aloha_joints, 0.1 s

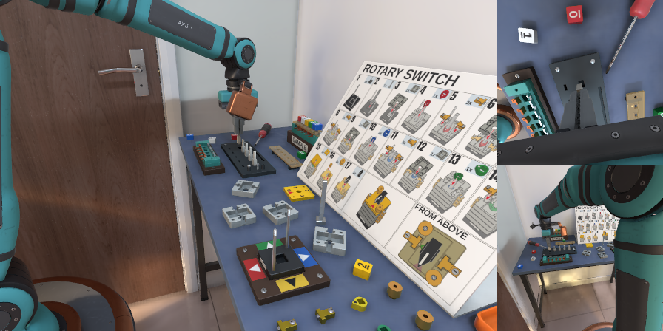R joints -32 8 102 0 70 115, 624 356 850, 0 0 -100, 99 12 0, 4. Camera 487 -517 1119, 17 90 -40, 98 -19 0
[-0.565, 0.148, 1.772, -0.002, 1.218, 2.013, 0.03]

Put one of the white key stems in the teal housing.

[-0.592, 0.084, 1.812, -0.002, 1.243, 2.040, 0.00]
